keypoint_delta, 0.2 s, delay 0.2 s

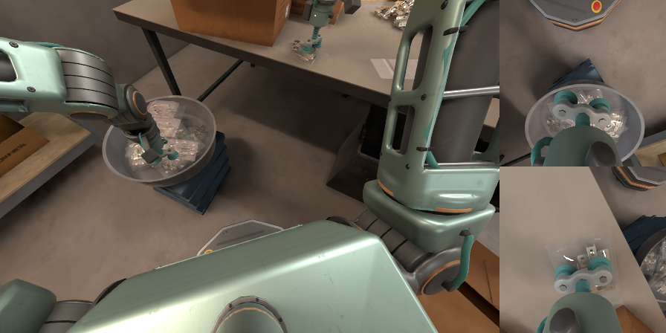R 188 270 564, 0 100 -1, -75 -1 -66, 0. L -249 415 260, 0 100 0, -96 0 -27, 40. Camera 1091, 0 88 48, 100 0 0

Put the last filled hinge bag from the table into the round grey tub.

R499512499500501500500501500 L500500500
